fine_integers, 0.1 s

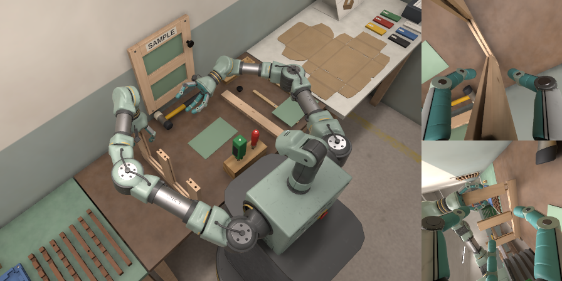R 600 -9 197, -6 96 -27, -68 -23 -70, 88, tips 0 -52 147, 45 26 147, -44 26 147. L 605 222 179, 0 1 -100, -7 100 1, 64, tips 0 41 146, 34 -20 146, -34 -20 146. Base. Camera -126 426 1233, 43 -32 -84, -64 -77 -3
60012,-918,19720,-17626,6485,5706,8766,0,-5207,14664,4461,2645,14686,-4426,2646,14652,60453,22152,17929,1176,-31354,-104,6438,0,4083,14619,3431,-2029,14646,-3430,-2036,14635,0,0,0

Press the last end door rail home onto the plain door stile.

59952,-943,19758,-17622,6478,5687,8789,0,-5182,14664,4495,2654,14687,-4457,2669,14656,60353,22087,15527,1170,-31362,-99,6484,0,4055,14618,3503,-2054,14654,-3503,-2061,14643,0,-14,-1
